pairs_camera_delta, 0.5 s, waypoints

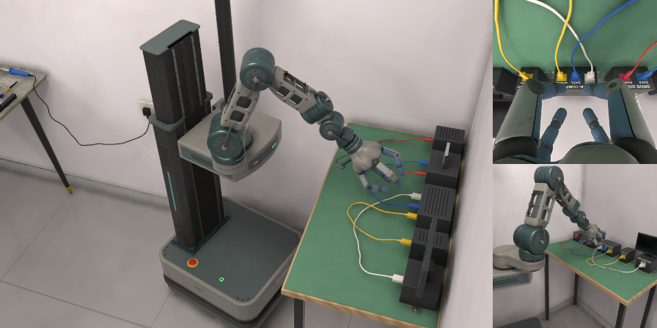R 451 50 1794, 74 63 21, 65 -76 -2, 51, tips 0 -34 158, 34 0 158, 0 35 157, -35 0 158. Camera 1401, -6 -74 -67

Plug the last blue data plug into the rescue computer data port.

position x=-15 y=-12 z=-3 rotation rx=+0.2 ry=-0.5 rz=+0.5 grip=-1 thumb thumb_x=+0 thumb_y=+0 thumb_z=+0 index index_x=+0 index_y=+0 index_z=+0 middle middle_x=+0 middle_y=+0 middle_z=+0 ring ring_x=+1 ring_y=+0 ring_z=+0
